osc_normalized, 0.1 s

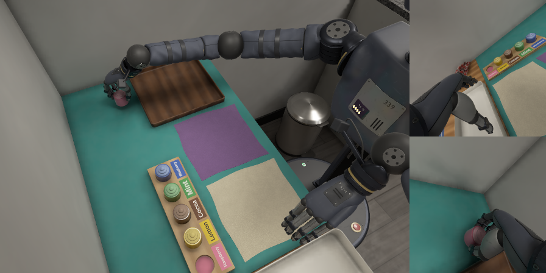R 697 -554 53, 0 0 -100, 73 -68 0, 42, tips 15 19 124, 22 75 125, 4 76 125, -13 69 122, -28 72 109. L 457 142 219, 0 0 -100, -100 0 0, 96, tips 15 12 123, 21 -106 124, 4 -106 125, -13 -107 122, -28 -104 102. Base. Camera 768 231 837, -27 -50 -82, -88 47 0

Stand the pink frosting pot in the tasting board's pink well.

[-0.002, 0.020, 0.139, 0.002, 0.000, 0.015, 0.45, 0.000, 0.000, 0.000, 0.000, 0.000, 0.000, 0.000, 0.000, 0.000, 0.000, 0.000, 0.000, 0.000, 0.000, 0.000, 0.000, 0.000, 0.000, 0.000, 0.000, 0.000, -1.00, 0.000, 0.000, 0.000, 0.000, 0.000, 0.000, 0.000, 0.000, 0.000, 0.000, 0.000, 0.000, 0.000, 0.000, 0.000, 0.000, 0.000, 0.000]
